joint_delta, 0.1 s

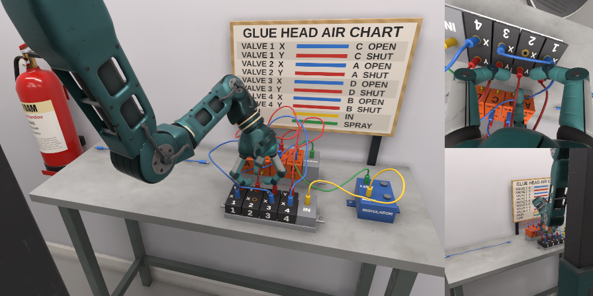R joints 13 11 93 -40 -96 -99, 431 -153 77, 5 -1 -100, 18 98 0, 37, tips 0 -24 137, 25 14 136, -24 14 136. Torso joints 826. Base. Camera -189 -326 534, 80 35 -48, 37 -93 -5

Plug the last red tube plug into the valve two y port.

R500437611510559434503t500500500i503502501m500501500 B500500500
